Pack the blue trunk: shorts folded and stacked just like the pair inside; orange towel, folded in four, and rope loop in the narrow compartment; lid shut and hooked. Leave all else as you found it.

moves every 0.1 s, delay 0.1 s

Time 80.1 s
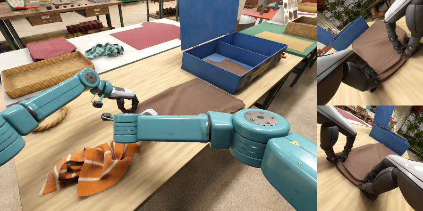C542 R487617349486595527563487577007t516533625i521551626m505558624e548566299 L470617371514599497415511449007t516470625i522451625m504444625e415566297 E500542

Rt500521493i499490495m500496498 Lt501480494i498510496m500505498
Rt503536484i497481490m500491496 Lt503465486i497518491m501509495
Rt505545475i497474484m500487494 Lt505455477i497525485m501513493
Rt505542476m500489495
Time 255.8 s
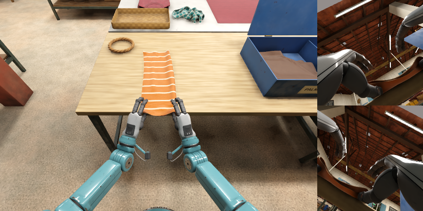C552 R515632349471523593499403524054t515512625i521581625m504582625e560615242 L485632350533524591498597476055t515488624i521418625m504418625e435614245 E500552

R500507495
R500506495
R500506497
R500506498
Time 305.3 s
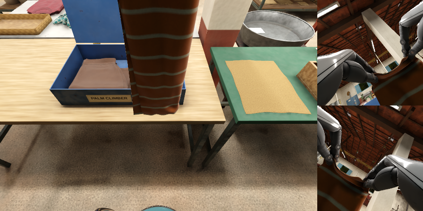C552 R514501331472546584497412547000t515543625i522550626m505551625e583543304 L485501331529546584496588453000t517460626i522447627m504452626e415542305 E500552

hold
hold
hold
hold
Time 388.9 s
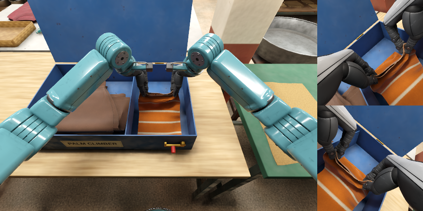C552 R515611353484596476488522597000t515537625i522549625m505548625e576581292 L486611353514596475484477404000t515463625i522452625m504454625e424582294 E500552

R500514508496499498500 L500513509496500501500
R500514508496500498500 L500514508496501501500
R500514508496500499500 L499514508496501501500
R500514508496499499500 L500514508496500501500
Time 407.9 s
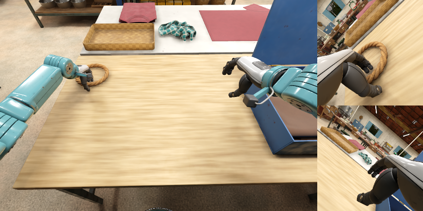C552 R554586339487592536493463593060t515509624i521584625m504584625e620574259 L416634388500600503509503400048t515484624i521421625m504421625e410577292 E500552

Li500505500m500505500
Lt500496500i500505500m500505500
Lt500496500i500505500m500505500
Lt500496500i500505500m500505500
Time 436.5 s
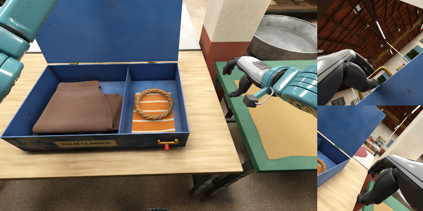C552 R554586339487592536493463593060t515509624i521584625m504584625e620574259 L449516421499540591501591460013t516467624i521440625m504440625e421547306 E500552

Lt499497500i500505500m500504500
Lt499496500i500505500m500504500
Lt500496500i500505500m500504500
Lt500496500i500504500m500504500
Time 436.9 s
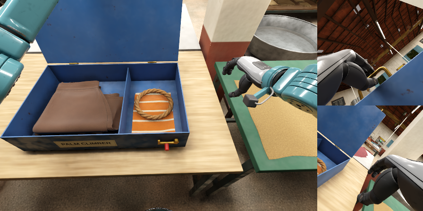C552 R554586339487592536493463593060t515509624i521584625m504584625e620574259 L449516420499540591501591460004t515464624i521445626m504445625e421548306 E500552

Lt500499500i500502499m500502500
Lt502486495i499511495m500504498
Lt504471486i498521489m501508495
Lt506462478i497527485m501512493
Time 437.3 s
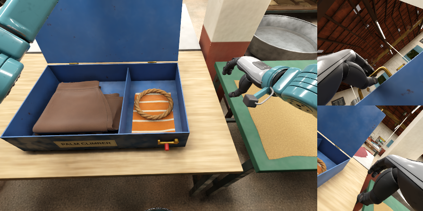C552 R554586339487592536493463593060t515509624i521584625m504584625e620574259 L449516421499540591501591460000t515461624i522448625m504447625e421547306 E500552

Lt505465479m501509494
L500497499500500500500m500508495
Lt506468481
Lt506467480i497525486
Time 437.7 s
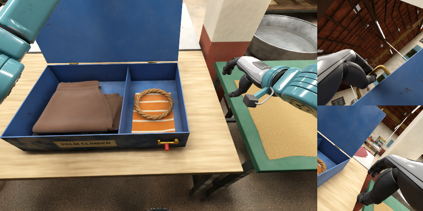C552 R554586339487592536493463593060t515509624i521584625m504584625e620574259 L449517421499541591501591459000t514456622i521450624m504452622e421548306 E500552

L500497498i497526486m502507497
L500499496
L500499492t507466480
L500498488499500500500i497527485m502507496e487501496
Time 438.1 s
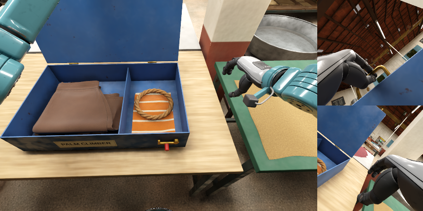C552 R554586339487592536493463593060t515509624i521584625m504584625e620574259 L449517420499541591501591459000t514456622i521450625m503454622e421548306 E500552

L500498484
L500498481t507465480
L500498480498500501500i497528484
L500498480m502507496
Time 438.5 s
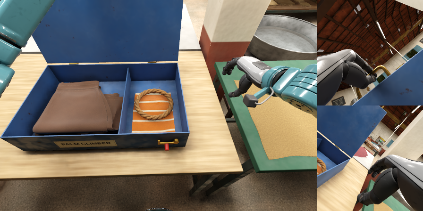C552 R554586339487592536493463593060t515509624i521584625m504584625e620574259 L449516414499541591501591459000t514456622i521450625m503454622e415550304 E500552

L500499480t507465479
L500499480499500500500
L501499480
L501500480499500500500m501508495
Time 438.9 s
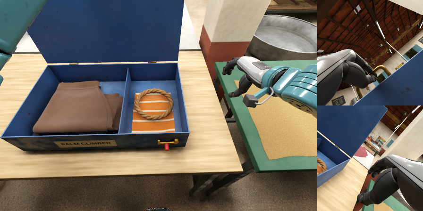C552 R554586339487592536493463593060t515509624i521584625m504584625e620574259 L449515405499543590501590457000t515456623i521450625m504454622e409552302 E500552

L500500480e487500494
L500500480498500501500
L500501480
L500501480m501507496
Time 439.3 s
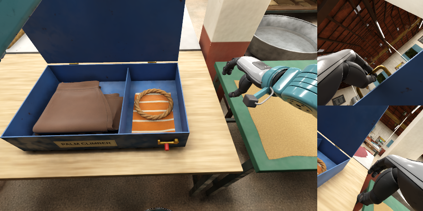C552 R554586339487592536493463593060t515509624i521584625m504584625e620574259 L450515397499544590501590456000t515456623i521450625m504454622e404553299 E500552

L500502481499500500500
L501502483
L501501487
L501501491
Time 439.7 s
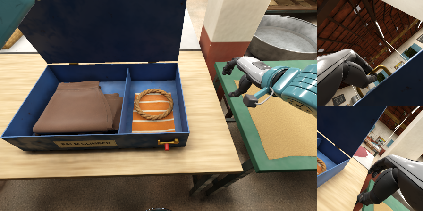C552 R554586339487592536493463593060t515509624i521584625m504584625e620574259 L450516389498545589501589455000t516457623i521450625m507455622e401554297 E500552

L500501494
L500500497499500500500
hold
hold
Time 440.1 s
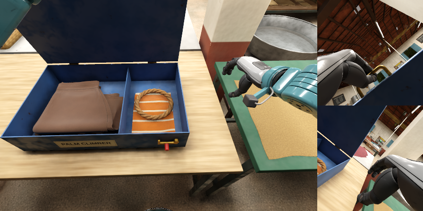C552 R554586339487592536493463593060t515509624i521584625m504584625e620574259 L450516386499545589501589455000t516457623i521450625m507455622e399555296 E500552

L501500497
L501501493
L501502489
L501502486499500500500
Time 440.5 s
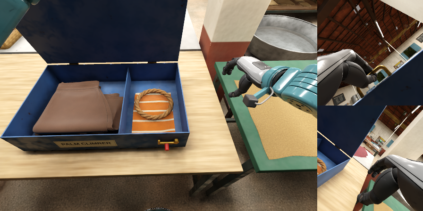C552 R554586339487592536493463593060t515509624i521584625m504584625e620574259 L450516385499546589501589454000t516457623i521450625m507455622e399555295 E500552

L501503482
L501504480498500501500e490499494
L501505478e490499493
L501505479498500500500e491500493
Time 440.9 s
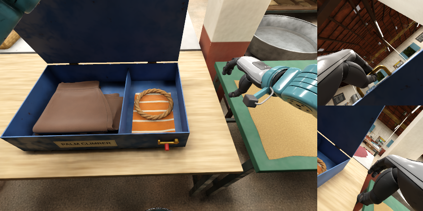C552 R554586339487592536493463593060t515509624i521584625m504584625e620574259 L450518377498547588501588453000t516457623i521450625m507455622e396556293 E500552

L501505479
L501506479499500500500
L501506479498500500500
L501506479
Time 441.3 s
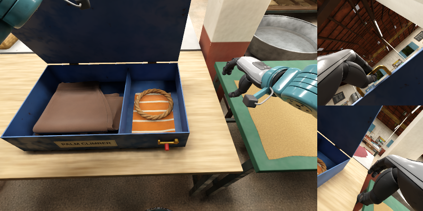C552 R554586339487592536493463593060t515509624i521584625m504584625e620574259 L450521369499548588501588452000t516457623i521450625m507455622e393557290 E500552

L501506479
L501506479499500500500
L501507479498500500500
L501507480
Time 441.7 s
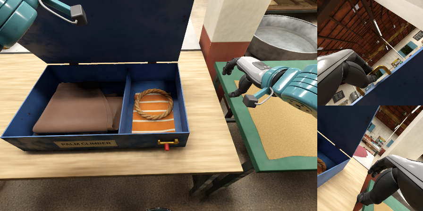C552 R554586339487592536493463593060t515509624i521584625m504584625e620574259 L450524360499550587501587450000t516457623i521450625m507455622e390559288 E500552

L501507479498500501500e494500495
L501507479e494499495
L501507481499500500500e495500495
L501506483499500500500
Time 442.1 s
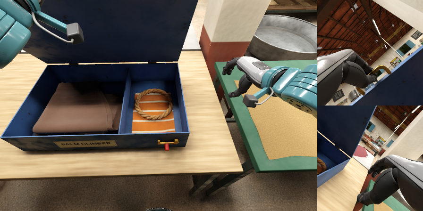C552 R554586339487592536493463593060t515509624i521584625m504584625e620574259 L450528352499552585501586448000t516457623i521451625m507455622e388560285 E500552

L501504487
L501502490499500500500
hold
hold
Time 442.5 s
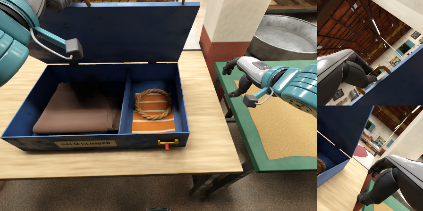C552 R554586339487592536493463593060t515509624i521584625m504584625e620574259 L451531347499553585501585447000t516457623i521451625m507455622e387561283 E500552

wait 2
Li496528483 B499500500
L500497500 B498500500
L500497501 B497500500
L500496502 B496500500
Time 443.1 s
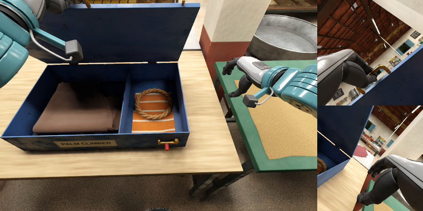C552 R554586339487592536493463593060t515509624i521584625m504584625e620574259 L451531347499553585501585447000t516457623i522451625m507455622e387561283 E500552

L501496504 B495500500
L501496505 B493500500
L501497506 B492500500
L501497507t506464479 B491500500
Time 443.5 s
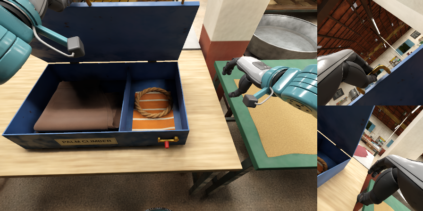C552 R554586339487592536493463593060t515509624i521584625m504584625e620574259 L451531349499553585501585447000t516457623i522451625m507455622e387561284 E500552

L500497508 B490500500
L500496509 B489500500
L501496510 B489500500
L501496511 B488500500
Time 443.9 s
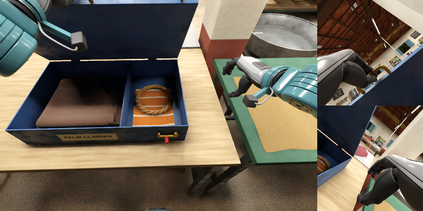C552 R554586339487592536493463593060t515509624i521584625m504584625e620574259 L450532353499553585501585447000t516457623i522451625m507455622e388562284 E500552

L501497512 B487500500
L501497513t505464478i496528483 B486500500
L501497514 B485500499
L500496514e502496504 B484500499
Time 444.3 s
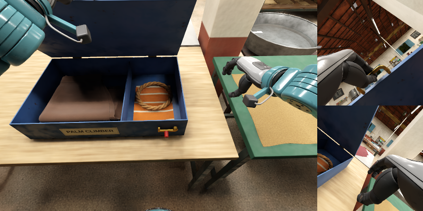C552 R554586339487592536493463593060t515509624i521584625m504584625e620574259 L451532359499553585501585447000t516457623i522451625m507456622e390562286 E500552

L501497514e503495505 B484500500
L501496515 B484500500
L501496516 B484500500
L501496516 B484500500
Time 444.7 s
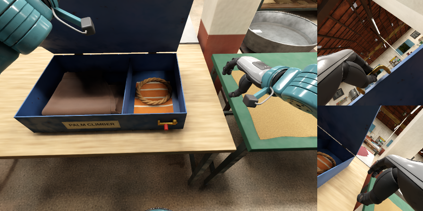C552 R554586339487592536493463593060t515509624i521584625m504584625e620574259 L451531366499553585501585447000t516457623i521451625m507456622e391561287 E500552

L501496516 B483500500
L501496516 B483500500
L501496515 B483500500
L501496515 B484500500
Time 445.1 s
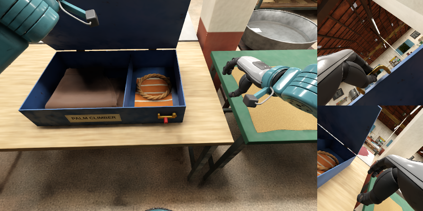C552 R554586339487592536493463593060t515509624i521584625m504584625e620574259 L451531373499553585501585447000t516457623i521451625m507456622e394561289 E500552

L501496515 B484500500
L501496515 B484500500
L501496514e505495505 B484500499
L501496514e505495505 B485500499
